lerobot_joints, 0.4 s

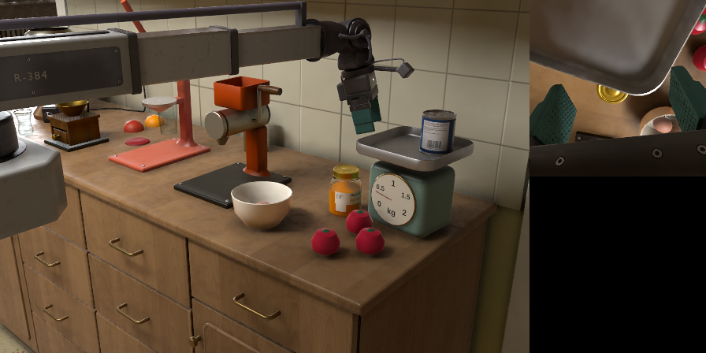R joints 13 167 175 -13 -83 53, 787 -210 224, 7 -25 -97, -91 -42 4, 94. Torso joints 841. Camera -239 -869 554, 68 64 -35, 68 -73 -1
{"j1.pos": 12.8, "j2.pos": 166.8, "j3.pos": 175.4, "j4.pos": -13.2, "j5.pos": -82.9, "j6.pos": 52.7, "grip.pos": 100, "t1.pos": 841.3}

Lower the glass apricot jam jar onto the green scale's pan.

{"j1.pos": 8.3, "j2.pos": 166.5, "j3.pos": 175.0, "j4.pos": -18.5, "j5.pos": -86.1, "j6.pos": 73.7, "grip.pos": 100, "t1.pos": 841.8}
